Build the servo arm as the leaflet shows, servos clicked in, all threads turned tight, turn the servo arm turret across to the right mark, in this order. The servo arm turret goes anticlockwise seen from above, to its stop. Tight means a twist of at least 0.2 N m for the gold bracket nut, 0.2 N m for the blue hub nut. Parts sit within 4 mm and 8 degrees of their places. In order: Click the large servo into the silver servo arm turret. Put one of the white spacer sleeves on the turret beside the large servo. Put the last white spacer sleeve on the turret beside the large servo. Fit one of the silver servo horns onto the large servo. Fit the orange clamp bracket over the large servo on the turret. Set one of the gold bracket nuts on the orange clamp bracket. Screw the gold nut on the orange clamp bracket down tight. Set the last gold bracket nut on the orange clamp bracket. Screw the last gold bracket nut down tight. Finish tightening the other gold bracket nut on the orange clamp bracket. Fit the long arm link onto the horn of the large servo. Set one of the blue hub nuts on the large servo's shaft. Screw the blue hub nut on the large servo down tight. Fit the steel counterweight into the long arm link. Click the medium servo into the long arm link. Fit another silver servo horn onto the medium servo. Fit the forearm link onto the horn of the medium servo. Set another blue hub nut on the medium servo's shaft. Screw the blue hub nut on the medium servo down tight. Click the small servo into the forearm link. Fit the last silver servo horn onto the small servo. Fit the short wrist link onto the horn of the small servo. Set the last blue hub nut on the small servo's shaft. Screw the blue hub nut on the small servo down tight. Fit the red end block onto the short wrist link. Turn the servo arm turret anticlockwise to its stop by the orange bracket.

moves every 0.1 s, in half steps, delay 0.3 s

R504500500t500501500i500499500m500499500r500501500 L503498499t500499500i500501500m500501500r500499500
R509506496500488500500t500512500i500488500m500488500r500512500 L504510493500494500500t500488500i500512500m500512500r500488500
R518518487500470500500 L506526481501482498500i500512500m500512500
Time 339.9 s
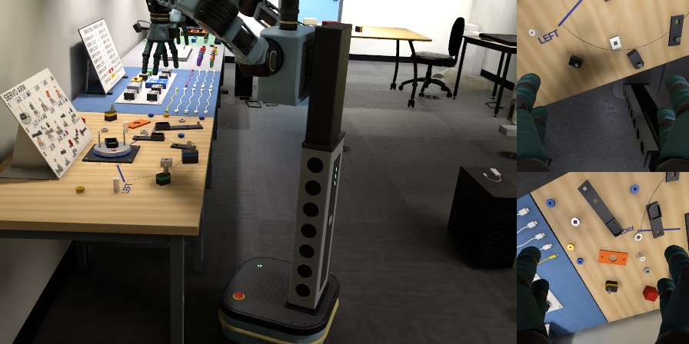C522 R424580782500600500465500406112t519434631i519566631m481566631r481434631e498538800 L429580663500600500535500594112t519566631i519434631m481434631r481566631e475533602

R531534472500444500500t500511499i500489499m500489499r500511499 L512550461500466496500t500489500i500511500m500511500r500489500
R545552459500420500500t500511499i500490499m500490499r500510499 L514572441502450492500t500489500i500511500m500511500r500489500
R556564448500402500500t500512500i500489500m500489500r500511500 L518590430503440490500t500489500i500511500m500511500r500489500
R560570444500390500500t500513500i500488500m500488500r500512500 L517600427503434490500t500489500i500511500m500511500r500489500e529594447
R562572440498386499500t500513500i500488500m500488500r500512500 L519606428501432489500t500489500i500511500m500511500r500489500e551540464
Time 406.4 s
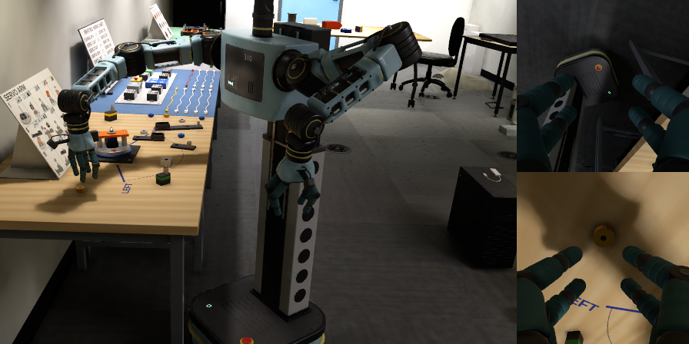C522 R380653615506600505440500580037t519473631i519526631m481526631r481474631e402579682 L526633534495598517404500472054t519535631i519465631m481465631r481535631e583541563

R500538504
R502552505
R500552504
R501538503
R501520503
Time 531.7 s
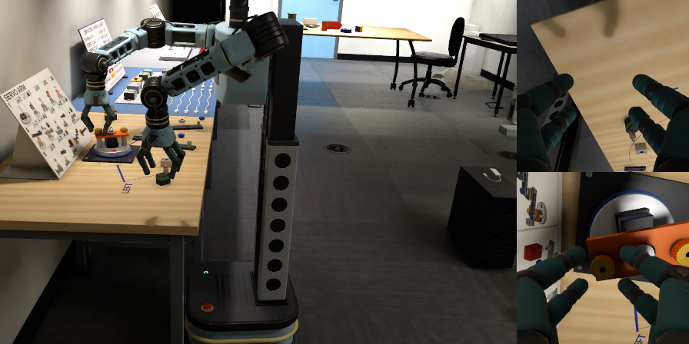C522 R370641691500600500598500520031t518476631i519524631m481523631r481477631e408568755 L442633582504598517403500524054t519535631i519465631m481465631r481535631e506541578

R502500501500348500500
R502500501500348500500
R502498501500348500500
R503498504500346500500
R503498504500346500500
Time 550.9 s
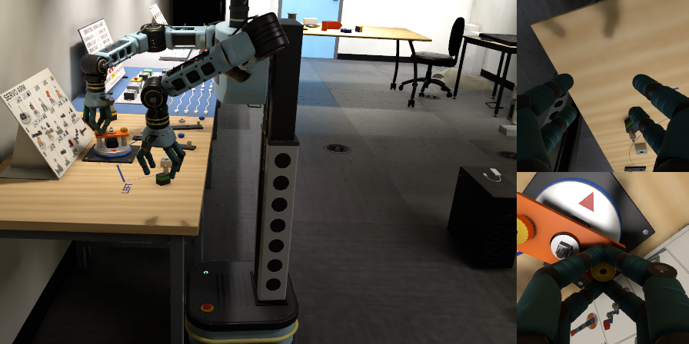C522 R370642691500600500433500425000t519495630i519506631m481506631r481495631e408572756 L442633582504598517403500524054t519535631i519465631m481465631r481535631e507541577

R501500503500652500500t499525484i500463471m500464471r500536471e499492493
R501500503500656500500
R500498504499656502500
R502498505497656501500
R502498505497656501500
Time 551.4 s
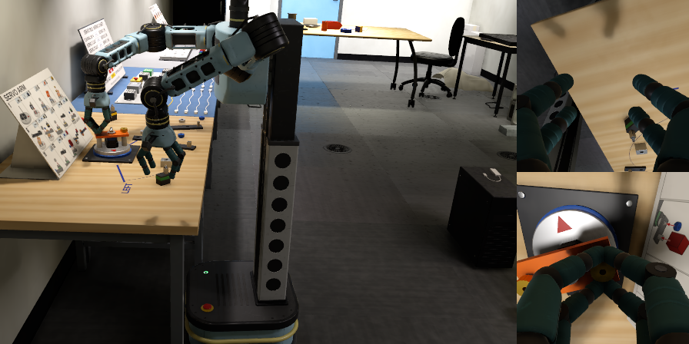C522 R370643691500600500401500489000t519496630i519505630m481505630r481496630e408572756 L442633582504598517403500524054t519535631i519465631m481465631r481535631e507541577

R503500504498656499500t500523484i500465472
R504500502500656500500
R502500501500656500500i500465471
R502498501500656500500
R500500500500654500500
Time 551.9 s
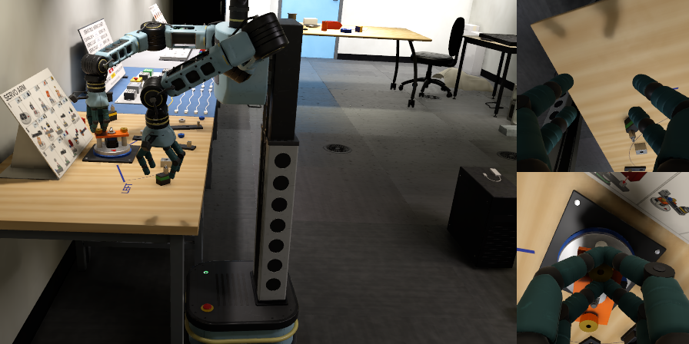C522 R370642692500600500446500584000t519498629i519504630m481505630r481496630e408570757 L442633582504598517403500524054t519535631i519465631m481465631r481535631e507542577

R499500502500654500500e500490496
R501500503500656500500
R501498503499656502500
R500498504499656502500
R500500504498656499500
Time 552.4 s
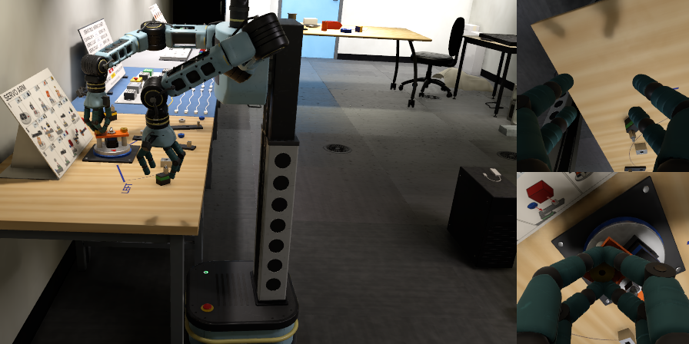C522 R370643691500600500559500581000t519497630i519505631m481504630r481497630e408570756 L442633582504598517403500524054t519535631i519465631m481465631r481535631e507542577

R500500504498656499500
R500500504498656499500
R501500503500656500500m500464471
R501500503500656500500
R501498503500656500500e500490491
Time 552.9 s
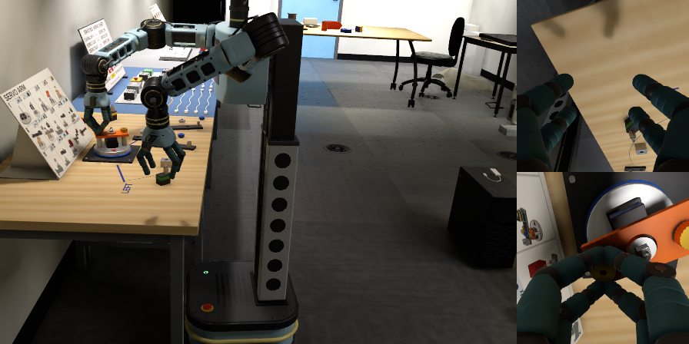C522 R370643691500600500600500495000t519497630i519506631m481505630r481498630e408568756 L442633582504598517403500524054t519535631i519465631m481465631r481535631e507541577

R501498503498656499500
R501498503498646499500
R501500503498626499500
R501500503500592500500
R501500503500554500500
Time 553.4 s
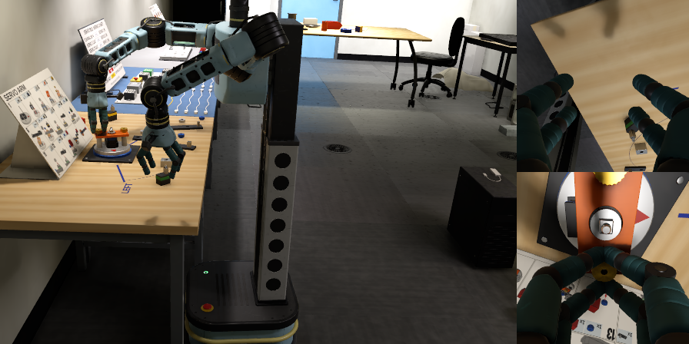C522 R370643692500600500531500405000t519497630i519506631m481506631r481497630e408567755 L442633582504598517403500524054t519535631i519465631m481465631r481535631e507541577

hold
hold
hold
hold
R501498503i500464471r500534472
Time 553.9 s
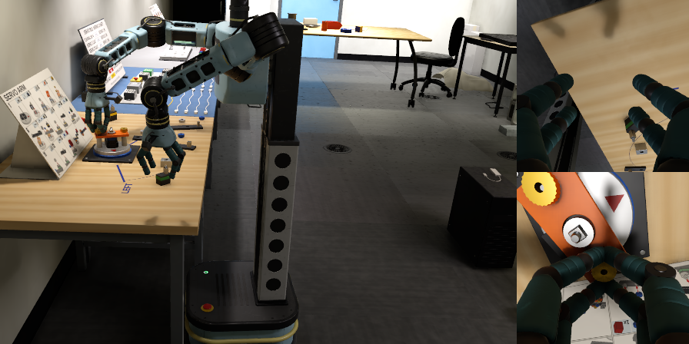C522 R370643692500600500480500402000t519497630i519506631m481506631r481497630e408566755 L442633582504598517403500524054t519535631i519465631m481465631r481535631e506541577

R501496503499494502500t500516490i500472481m500471480r500525482
R501498503499470502500t500502498i500491494m500490494r500506495
R501498503500440500500t500491501i500506500m500506500r500491501
R501500503500400500500t500491501i500508500m500508500r500490501
R501498503500372500500
R502500501500354500500i500506501
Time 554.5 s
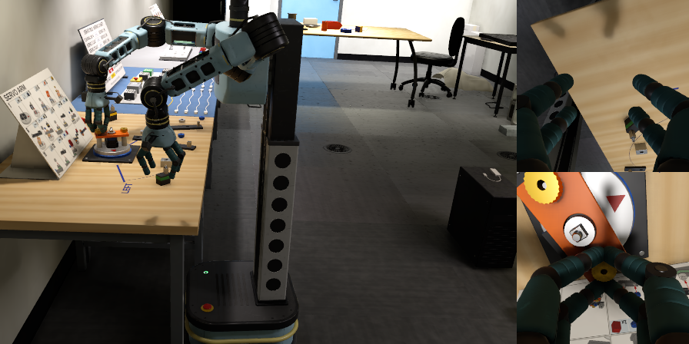C522 R370643692500600500488500401000t519495630i519506630m481506631r481495630e408566755 L442633582504598517403500524054t519535631i519465631m481465631r481535631e507541577

R502500501500348500500i500502500
R504500502502346501500i500501500
R503498504502344501500
R501498503502344501500
R502498501500344500500
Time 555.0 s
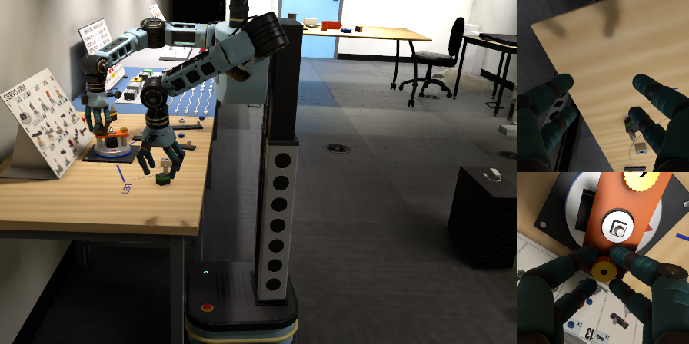C522 R370643692500600500571500430012t519486631i519514631m481514631r481486631e408568755 L442633582504598517403500524054t519535631i519465631m481465631r481535631e507541577

R502500501500346500500
R504500502500346500500
R503498504499346502500e497500501
R503498504499344502500
R501498503500344500500
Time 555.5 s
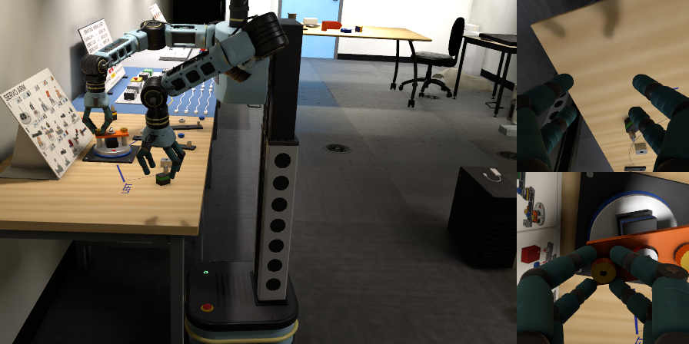C522 R370643692500600500595500532012t519486631i519514631m481514631r481486631e408569756 L442633582504598517403500524054t519535631i519465631m481465631r481535631e507541577

R502498501500344500500
R502500501500344500500
R502500501500344500500
R503500504499344502500
R503498504499346502500
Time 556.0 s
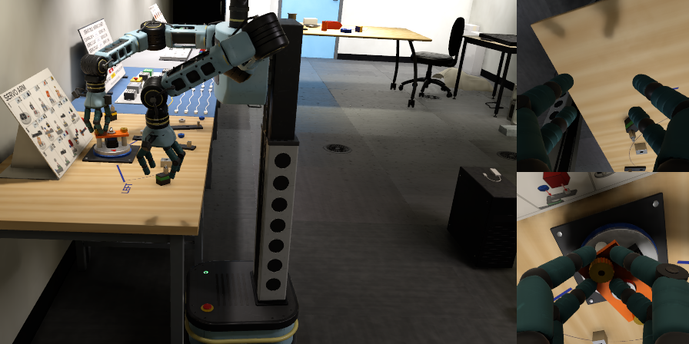C522 R370643692500600500526500597012t519486631i519514631m481514631r481486631e408570756 L442633582504598517403500524054t519535631i519465631m481465631r481535631e507542577

R501498503500346500500
R502498501502346501500
R502500501502344501500
R504500502500344500500
R503500504500344500500
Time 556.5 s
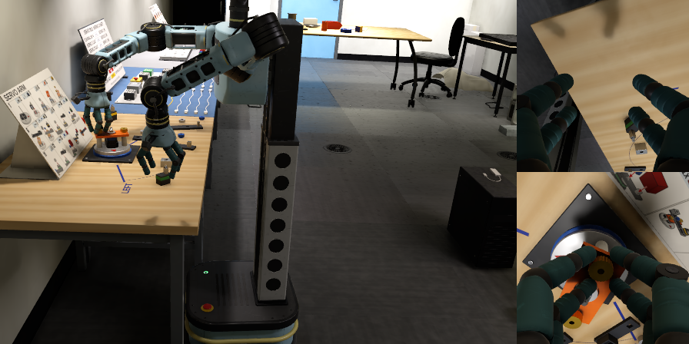C522 R370643692500600500426500567012t519486631i519514631m481514631r481486631e408571757 L442633582504598517403500524054t519535631i519465631m481465631r481535631e507542577

R501498503500348500500
R501498503500364500500
R502498501500388500500e501496498
R502500501500426500500
hold
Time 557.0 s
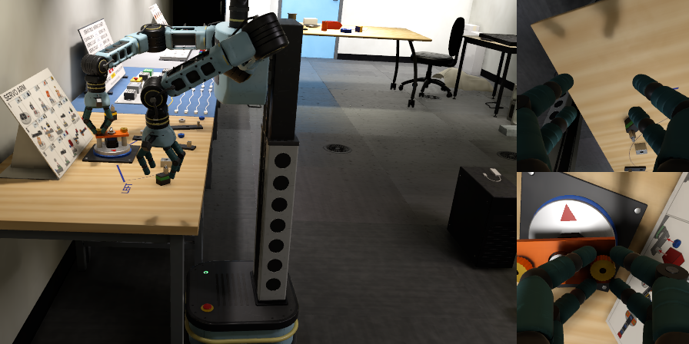C522 R370643692500600500406500465012t519486631i519514631m481514631r481486631e408572757 L442633582504598517403500524054t519535631i519465631m481465631r481535631e507542577

hold
hold
hold
hold
R504498502t500504500i500496500m500495500r500505500
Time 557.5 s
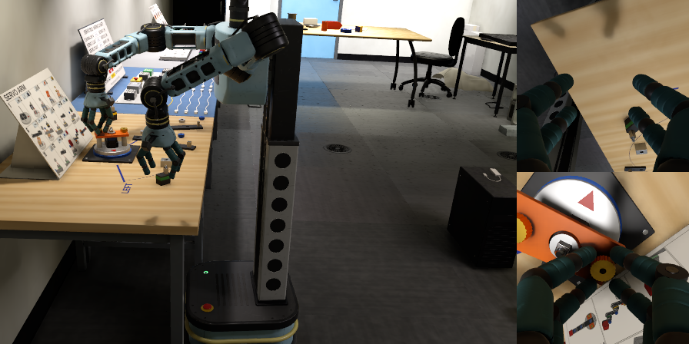C522 R370643692500600500436500423012t519486631i519514631m481514631r481486631e408572757 L442633582504598517403500524054t519535631i519465631m481465631r481535631e507542577

R504496502
Rt500504500i500496500r500505500
Rt500504500i500495500m500495500r500505500
Rt500504500m500495500r500505500
Rt500504500i500495500m500495500r500505500
R501500503500516500500t500503498i500494497m500494497r500506497
R501500503500544500500t500509495i500484491m500484491r500516491
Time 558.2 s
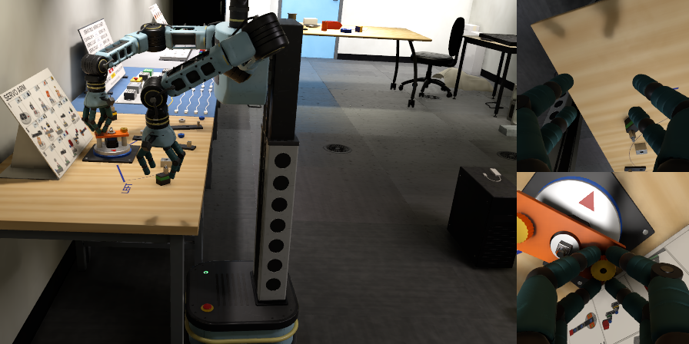C522 R370642692500600500436500423002t519491631i519510631m481509631r481491631e408571757 L442633582504598517403500524054t519535631i519465631m481465631r481535631e507542577

R501500503500580500500t500510494i500482489m500482489r500518489
R503498504500614500500t499512494i500480489m500480488r500521488
R503498504500638500500t499514493i500477487m500477486r500524486
R503498504500650500500t500515492i500477485m500473483r500527482
R501498503500654500500t500518489i500473481m500470479r500530479
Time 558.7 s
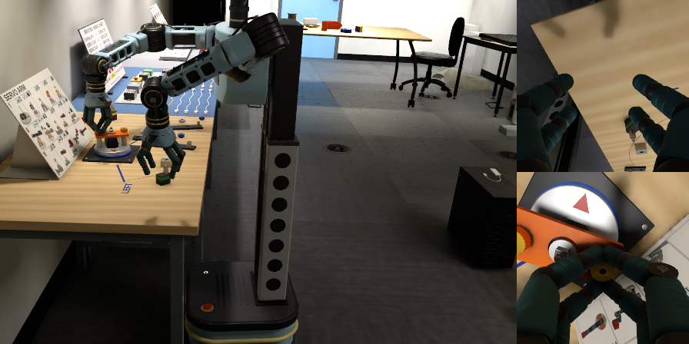C522 R370643691500600500422500437000t519495629i519506630m481505630r481495630e408571756 L442633582504598517403500524054t519535631i519465631m481465631r481535631e507542577

R501498503499656502500t500520487i500470477m500467475r500533475
R501500503499656502500t500523485i500467474m500465472r500535472
R501500503499656502500e501490498
R503500504500656500500
R503498504500656500500
